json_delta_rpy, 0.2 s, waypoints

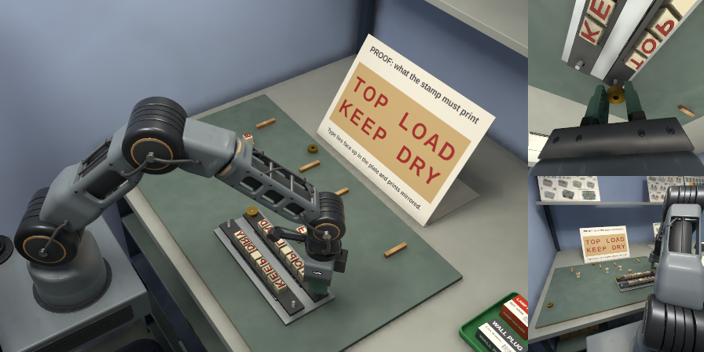R 480 -280 78, 1 1 -100, 73 68 1, 27. Base. Camera -12 -851 1070, 39 62 -69, 84 -54 0

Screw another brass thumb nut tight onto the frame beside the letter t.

{"arm": {"position": {"x": -0.5, "y": -0.9, "z": -9.1}, "grip": 0.00}}
